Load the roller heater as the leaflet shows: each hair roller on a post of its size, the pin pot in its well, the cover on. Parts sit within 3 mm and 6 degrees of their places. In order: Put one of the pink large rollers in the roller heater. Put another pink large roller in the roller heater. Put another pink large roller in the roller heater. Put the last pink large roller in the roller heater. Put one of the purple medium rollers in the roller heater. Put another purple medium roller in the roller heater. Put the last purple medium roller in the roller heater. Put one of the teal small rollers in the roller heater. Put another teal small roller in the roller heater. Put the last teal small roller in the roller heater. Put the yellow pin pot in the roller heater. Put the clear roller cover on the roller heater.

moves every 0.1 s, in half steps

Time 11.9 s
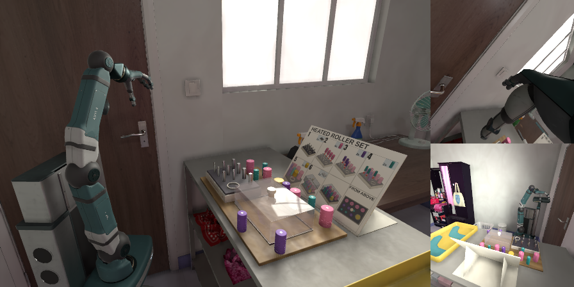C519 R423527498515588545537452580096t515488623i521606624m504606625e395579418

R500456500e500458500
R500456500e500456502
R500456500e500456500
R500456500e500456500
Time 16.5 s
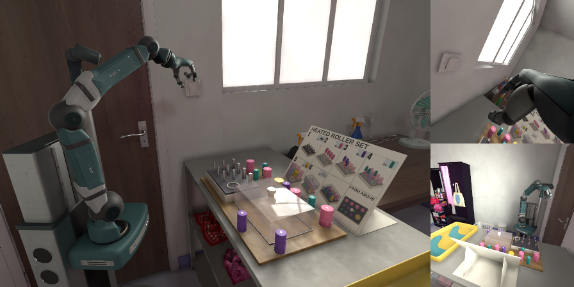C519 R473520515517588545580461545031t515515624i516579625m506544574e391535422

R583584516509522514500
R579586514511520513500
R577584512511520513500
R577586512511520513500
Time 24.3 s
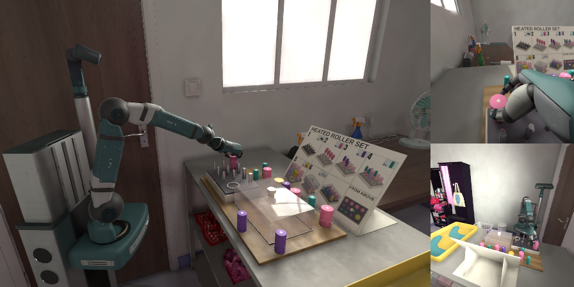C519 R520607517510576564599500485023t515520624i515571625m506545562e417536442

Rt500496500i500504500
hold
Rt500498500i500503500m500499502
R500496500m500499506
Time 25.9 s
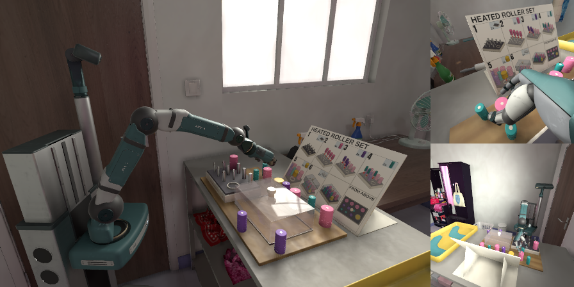C519 R557610502521571567588517455032t515514624i515579625m506543574e439545447

R519522487
R508508492500502500500
hold
R500498498
R500502500t500501500i500499500
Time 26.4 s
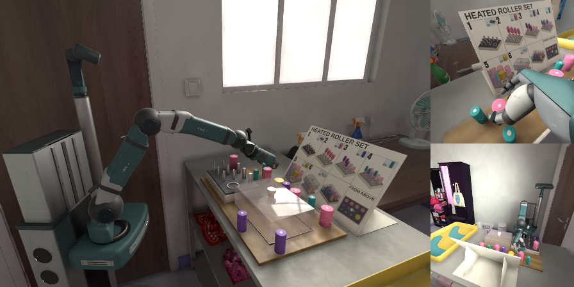C519 R559612501521571567587517454032t515514624i515579625m506543574e442546447

R500520500t500506500i500495500m500500499
R500536498t500505500m500500501
R500538498t500502500i500498500m500500501
R500526500t500506499i500494499m500500499
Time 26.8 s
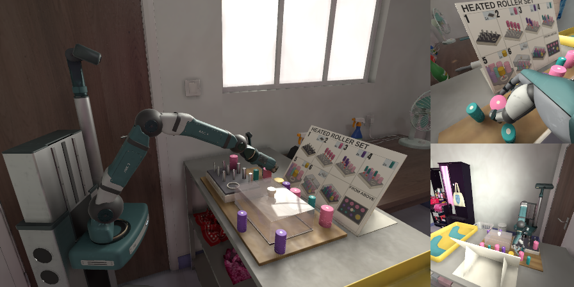C519 R559617501521571567587517454025t515519624i515575625m506543575e443547448

Rt500501500i500495500m500500499
R500504500t500499500
Rt500502500i500499500
Rt501509499i501495499m500500499
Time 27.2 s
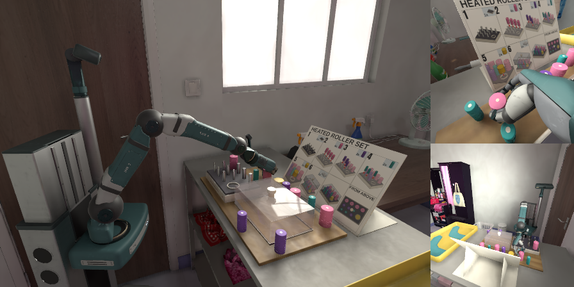C519 R559619501521571567587517454024t515519624i515572625m506543573e444547448

R500496500t501514498i501490498m500500497
R498470500i501489498
R496438500t500514497i501487497m500500497
R490410501m500500497
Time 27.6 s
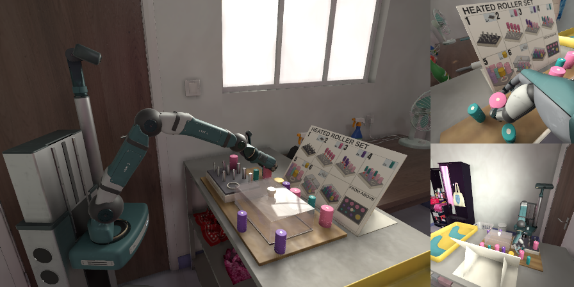C519 R559615501521571567587517454021t515522624i515572625m506543571e442546447

R482396501500498500500m500500497
R460398502i502486497m500500497
R440408503500496500500
R416434504500494500500m500500497
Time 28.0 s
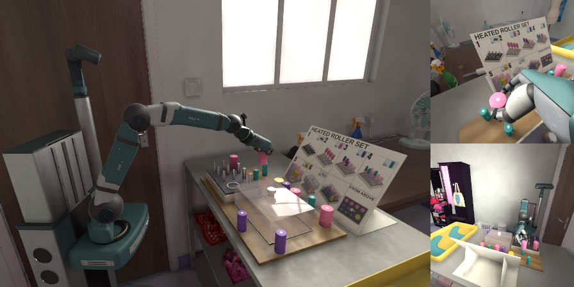C519 R551593501521571568588517455020t515522624i515572625m506543567e432541444

R400462507500492500500
R392492510500490500500
R400514509498490502500t501513497m500501498
R428532508498492502500
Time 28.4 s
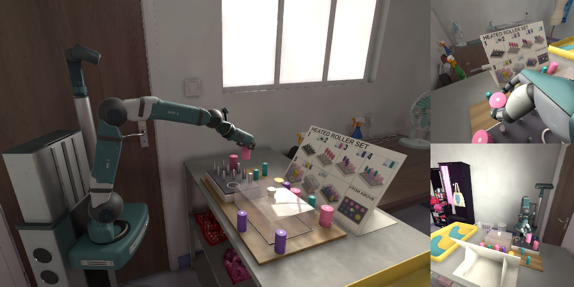C519 R531590502517571569590517461020t515522624i515572625m506544565e415535439

R458538504
R482528505
hold
hold
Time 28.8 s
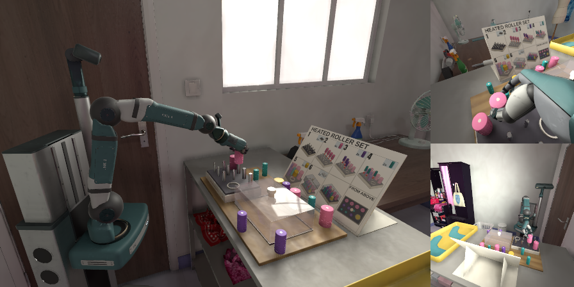C519 R525595503515571569591517463021t515522624i515572625m506544563e412535438

hold
R500500500
R500502500500500500500
R502506500
R502508500
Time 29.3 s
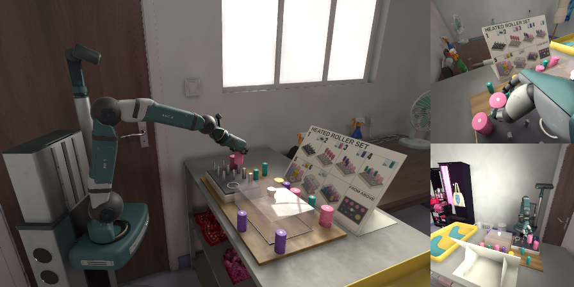C519 R525596503515571569591517463021t515522624i515572625m506544563e413535438

R502510500
R500510498
R500508498
hold
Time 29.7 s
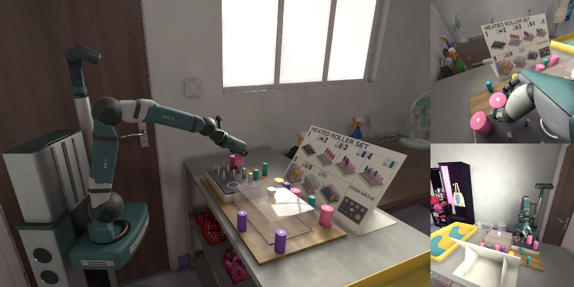C519 R525598503515571569591517462021t515522624i515572625m506544563e413535438

R500500500
hold
R500500500
R498512500
R498528500
R498542500
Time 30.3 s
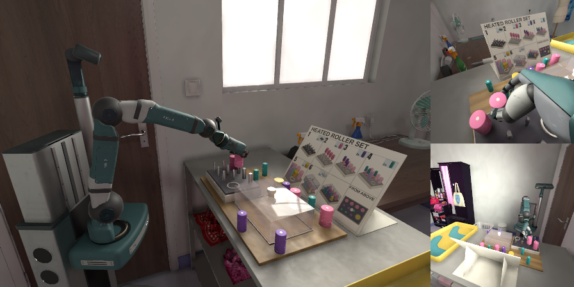C519 R525600503515571569591517463021t515522624i515572625m506544563e414535438

R498548500t502511498i501488498
R498540500t501504499i501495499
R500524500t500499500i500501500
R500512500t500497500i500503500
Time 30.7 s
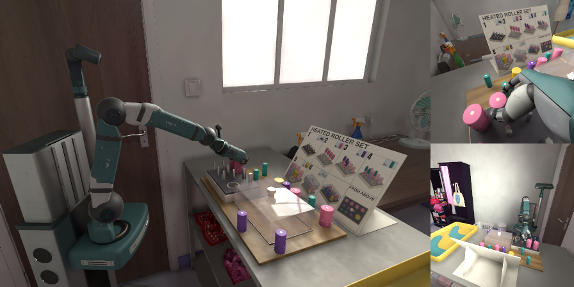C519 R525608503515571569591517463022t515521624i516573625m506544563e416536439

Rt500497500i500504500
hold
Rt500498500m500500501
R500498500m500499505
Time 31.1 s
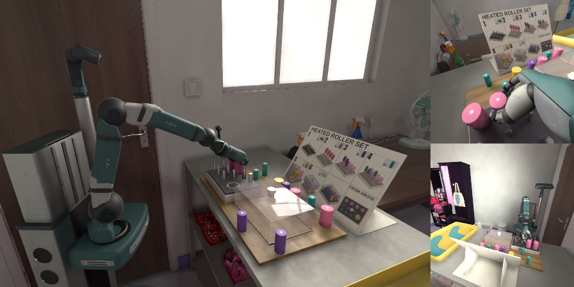C519 R525609503515571569591517463027t515518624i515576625m506544564e416536439

R506478494m500498507
R513454485498502500500t500496500i500503500m500499507
R532444466494504502500m500500506
R555452445488506503500
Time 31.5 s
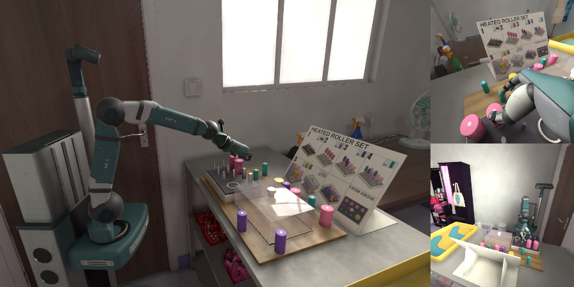C519 R529600499516573567590517460031t515515624i515579625m506543572e415535439

R572470428486508505500
R578486422486508505500
R578502418486508505500m500500501
R580510418486506505500
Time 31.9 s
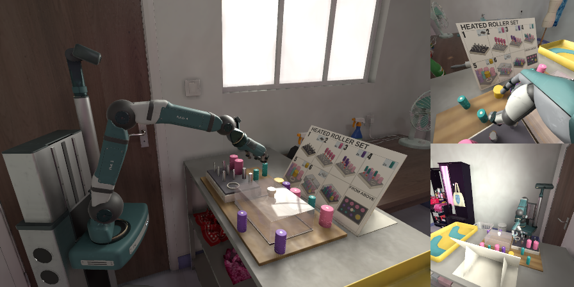C519 R545598483516580558587516454032t515514624i515579625m506543574e424538439

R580516418486506507500
R580522418486506507500
R578528416488506507500
R576530418488504507500
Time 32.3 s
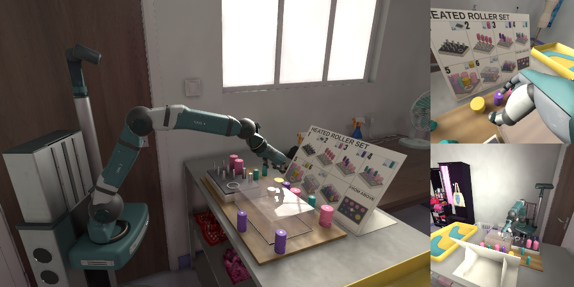C519 R560603466513585550585517449032t515514624i515579625m506543574e439543438

R574532420488502507500
R572534426490502507500
R557532441492502504500
R540528458
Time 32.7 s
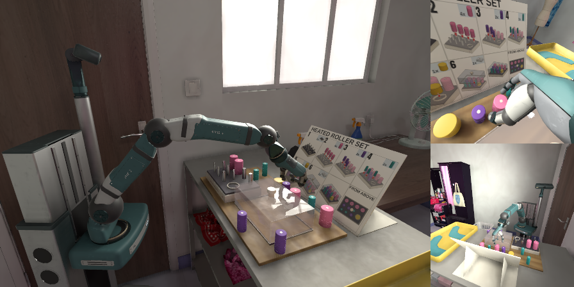C519 R573610453509589545583518448032t515514624i515579625m506543574e453552436

R521518475498500500500
R507508488
R502500496500500500500
hold
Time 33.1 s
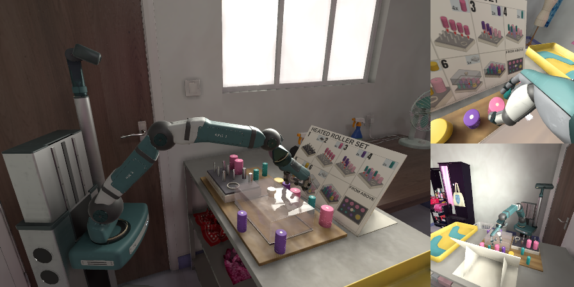C519 R575612451509589544583517447032t515514624i515579625m506543574e456555435

hold
R498522500t500502500i499498500
R498540500t501504500i500496500m500500499
R500540500t500505500i500496500m500501500
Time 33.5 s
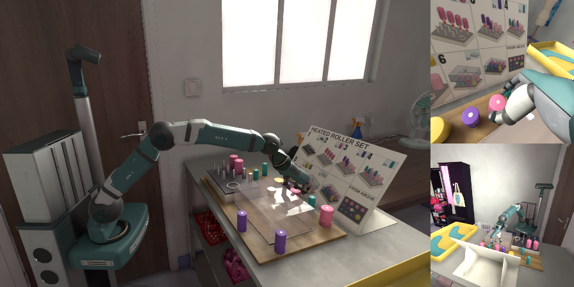C519 R575617451509589544583517447029t515516624i515577625m506543574e456555435

R502526500t500510500i500495500
R500512500t500504500i500495500m500500501
Rt500503500i500495500
Ri500498500
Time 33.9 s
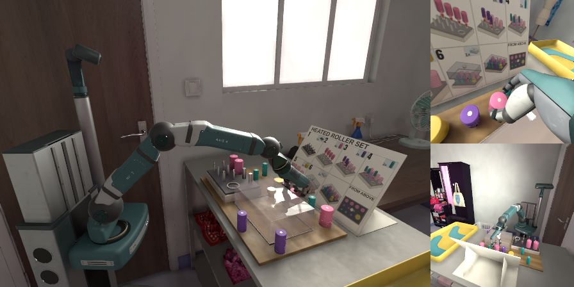C519 R575619451509589544583517447023t515520624i515573626m506543575e457555435

Rt501507499i501494499m500500498
R500494500t501512498i501489498m500500497
R498468500t501513497i501488497m500500497
R498436502t501513497i501486497m500500497
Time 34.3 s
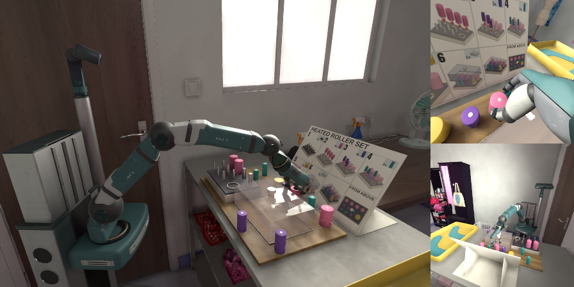C519 R575615451509589544583517447020t515522624i515572625m506543572e456555435

R492406506m500500497
R487390513500498500500m500500497
R471388524500496500500m500500497
R458398536500492500500
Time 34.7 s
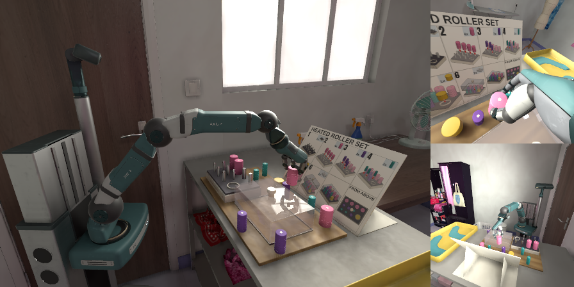C519 R571594454508589544584517449020t515523624i515572625m507544568e453552436

R441422553500490500500m500500497
R425448566500488500500
R414474575500484502500t500513498m500500497
R410494579500482502500
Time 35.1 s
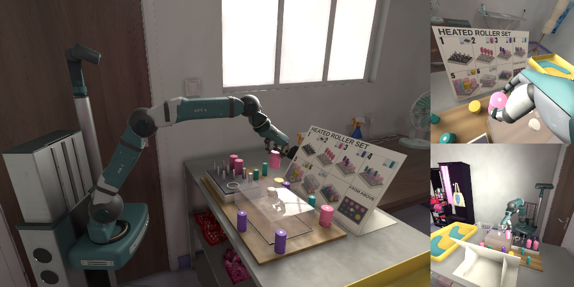C519 R555584467504589545589517457020t515522624i515572625m507544565e441544438

R412512579500482502500
R412524579500482500500m500501498
R416530576500482500500
R420536572500482502500
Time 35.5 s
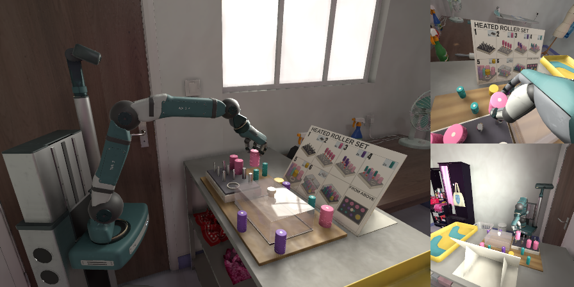C519 R538589483499589545593517469021t515522624i515572625m507545563e427538439

R439536557500486502500
R458532538500492502500
R479518521
R493506510500498500500
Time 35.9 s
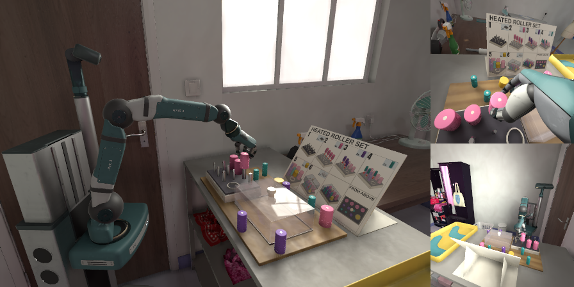C519 R531595489496589545595518474021t515522624i515572625m507545563e421537439

hold
R500500500
hold
R500504500
R500506502
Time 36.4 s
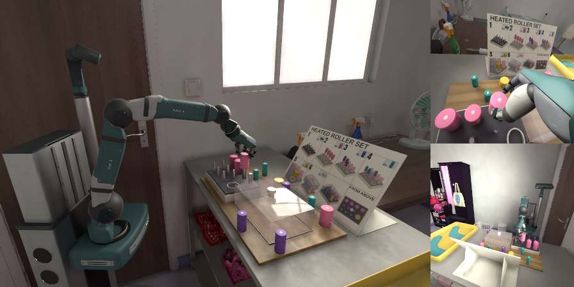C519 R530595490496589545595517474021t515522624i515572625m507545563e421537439

R498508502
R498510500
R500510498
R502508500
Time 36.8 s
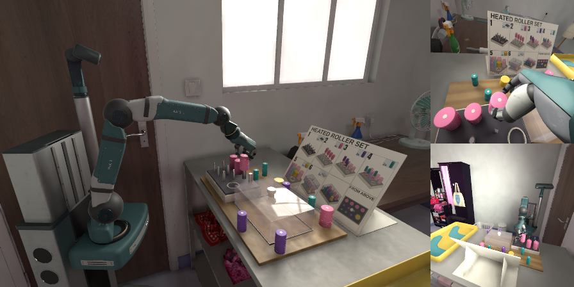C519 R530597490496589545595517474021t515522624i515572625m507545563e421537440

R500504500
hold
hold
R500516500
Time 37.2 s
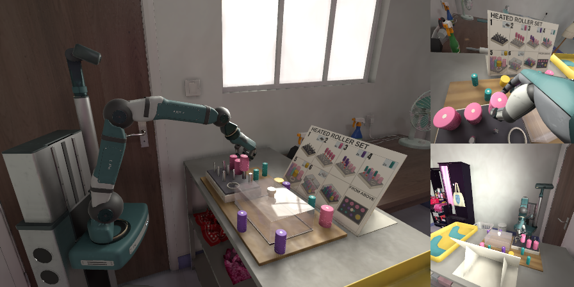C519 R530597490496589545595517474021t515522624i515572625m507545563e421537440

R500532500
R498544500
R498544500t501510498i502490498
R498536500500500500500t500503500i500497500
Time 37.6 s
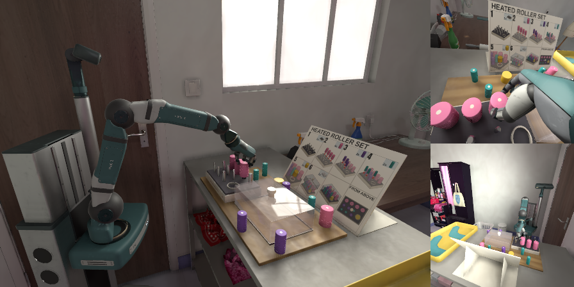C519 R530606490496589545595517474021t515522624i515572625m507545563e422537440

R500524500t500499500i500501500
R500510500t500497500i499503500
Rt500496500i500504500
hold
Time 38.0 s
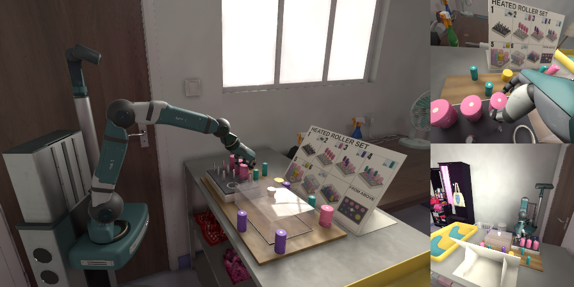C519 R530608490496589545595517474025t514520624i514575625m507545563e423537440

Ri500501500
R502496498t500498500m500499505
R509478489502504498500t501499500m500498507
R521460475502508498500t501497500i501503500m500498508
R538456454504514496500m500500506
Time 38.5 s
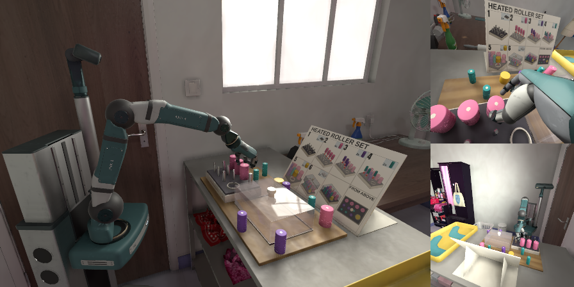C519 R532604488498589546594517472028t515517625i515577625m507543569e423537440

R555466435506520492500m500501505
R566478423507524490500i500501500
R570488416507524490500
R572498414505524490500
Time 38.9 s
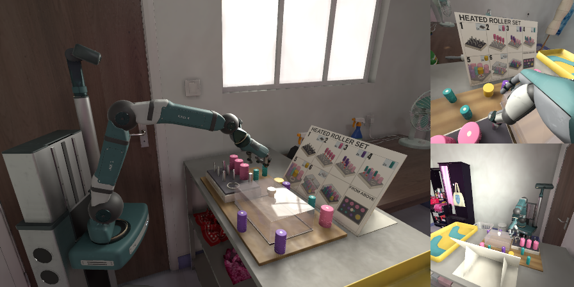C519 R543599476509587549591513460031t515515625i515579625m507543574e426538438

R572504414505522490500
R570508414505522488500
R570510414505522488500
R570514414505522488500
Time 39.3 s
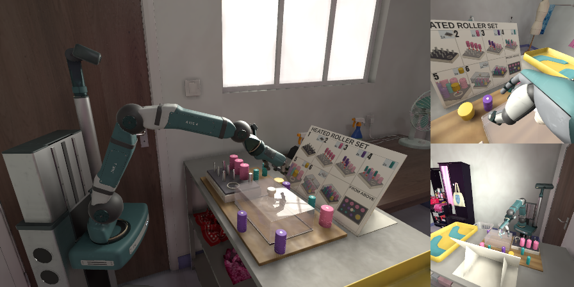C519 R559600457524583550583509446032t515515625i515579625m507544574e434541435

R570516416505520488500
R570518416505520488500
R568520416505520488500
R568524416505518488500
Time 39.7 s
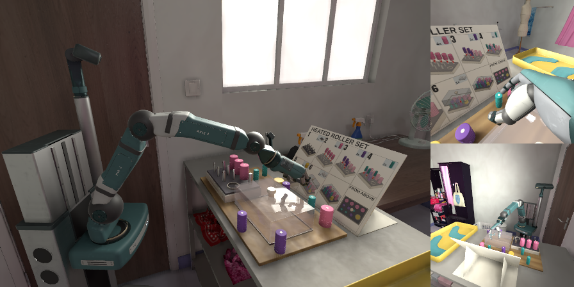C519 R572603443536579549577505436032t515515625i515579625m507544574e444546432

R568526418503516488500
R566530421503516488500
R560532427503514488500
R543532446503512490500
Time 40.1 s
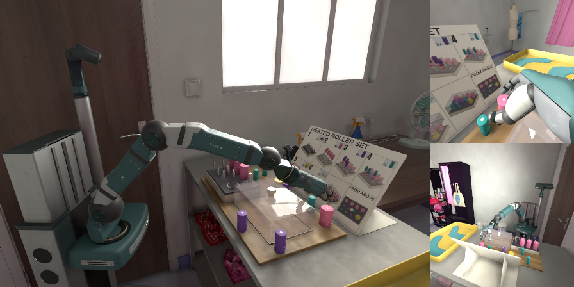C519 R588609425548574547569501427032t515515625i515579625m507544574e454553427

R528528463
R513518481502504496500
R506506492500502498500
hold
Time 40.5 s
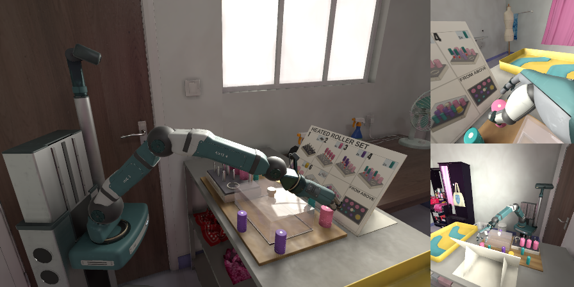C519 R592613421552572546566500425032t515515625i515579625m507544574e458557425

hold
R500518498t500501500i500499500
R500532498t500506499i500495499m500500499
R500534500t500505500i500495500m499500500
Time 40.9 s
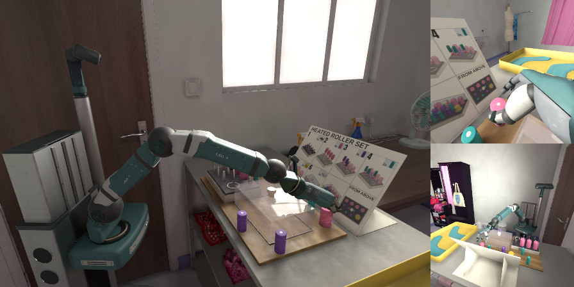C519 R592616420552572546566500425030t515516624i515578625m507544574e459557425

R500524500t500505500i500493500
Rt500504500i500496500m500500501
R500504500t500504500i500495500
Rt500499500i499500500
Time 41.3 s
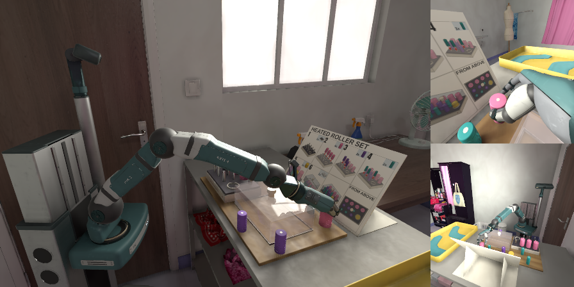C519 R592619420552572546566500425023t515520624i515573625m506543574e459558425

Rt500504499i500495499m500500499
R500496500t500509498i501490498m500500497
R496470502t501513497i502487497
R492440506m500500497
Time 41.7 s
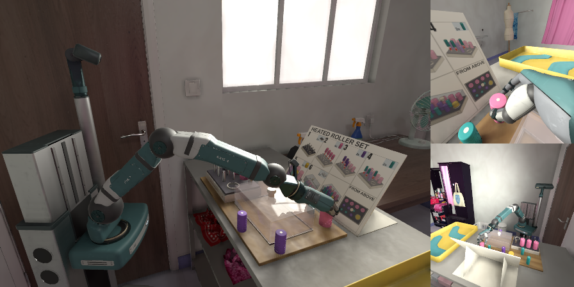C519 R591617420552572546566500425021t515521624i515571625m506544572e459557425

R479414519500498500500t501513498i502487498m500500497
R464410536500494500500i501488498m500500497
R447416551500492500500m500500497
R435430563500490500500m500500497
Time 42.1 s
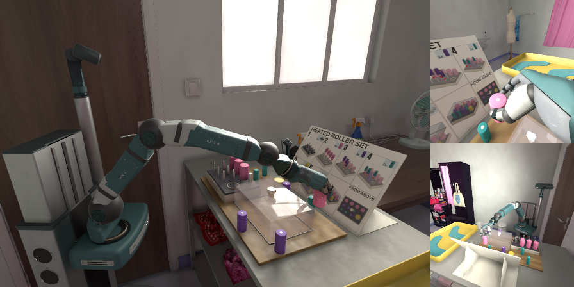C519 R585600427551572547568500427021t515522624i515571625m506544569e449550428

R427448570500488500500
R422460578500488502500m500500497
R420474580500486502500
R420482582500486502500
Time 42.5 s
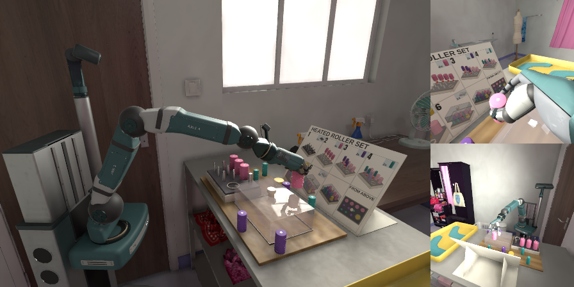C519 R569591442547572551574500433021t515522624i515571625m506544565e434541432

R418490582500484500500m500501498
R418496584500484500500
R416504584500482502500
R418508584500482502500
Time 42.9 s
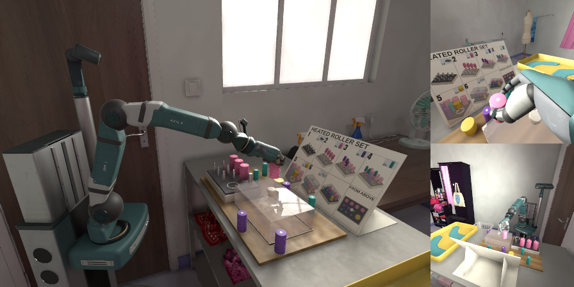C519 R552590458541572556581499441021t515522624i515571625m506545563e420536434

R420512582500482502500
R426518578500482502500
R441520565500486502500
R458520546500490502500
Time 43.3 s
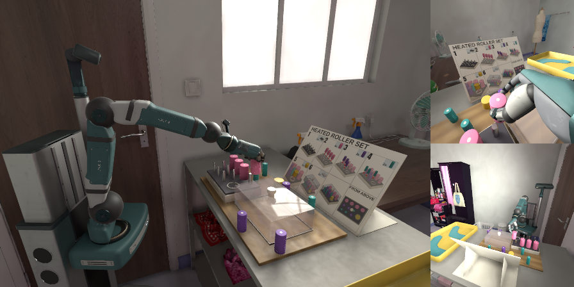C519 R539592471535572560586500450021t515522624i515571625m506545563e410534434

R477514527500494500500
hold
hold
hold
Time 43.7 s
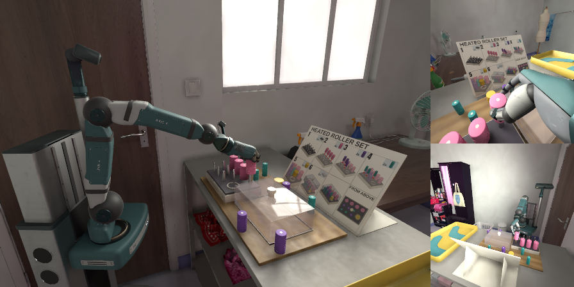C519 R535595476533572561588500453021t515522624i515571625m506545563e409534434

hold
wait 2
R498502502
R498506502
R498510502500500500500
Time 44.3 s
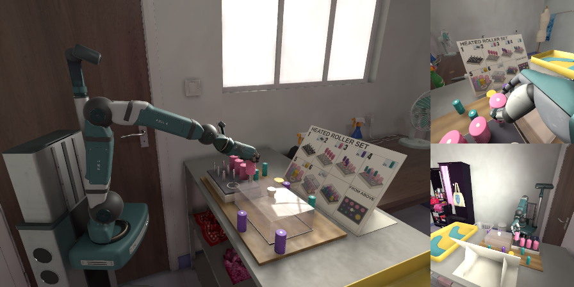C519 R535595476533572561588500453021t515522624i515571625m506545563e409534434

R498512500
R500510500
R500506500
hold
